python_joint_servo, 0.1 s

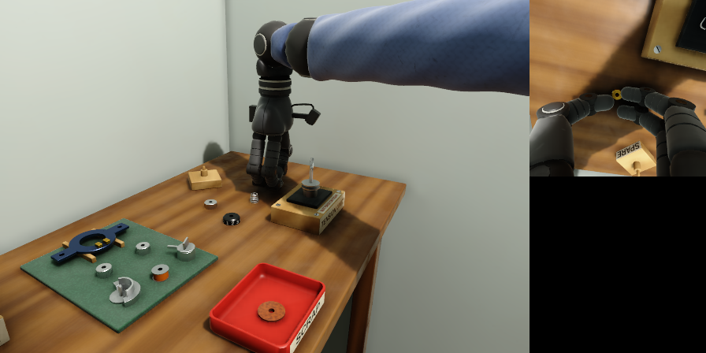R joints 34 -6 -9 58 -7 -91 -120, 926 -54 6, 1 0 -100, -75 66 -1, 7, tips 0 -17 159, 15 14 161, -15 10 159. Torso joints 931. Base. Camera 287 188 289, 88 -31 -37, -33 -94 1
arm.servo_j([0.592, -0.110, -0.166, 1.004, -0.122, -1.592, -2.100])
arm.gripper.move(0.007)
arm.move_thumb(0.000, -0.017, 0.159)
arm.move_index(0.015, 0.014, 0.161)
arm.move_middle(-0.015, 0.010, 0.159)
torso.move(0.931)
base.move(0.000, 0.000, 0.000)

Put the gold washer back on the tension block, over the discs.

arm.servo_j([0.585, -0.111, -0.161, 1.051, -0.130, -1.632, -2.096])
arm.gripper.move(0.000)
arm.move_thumb(0.000, -0.014, 0.158)
arm.move_index(0.015, 0.010, 0.160)
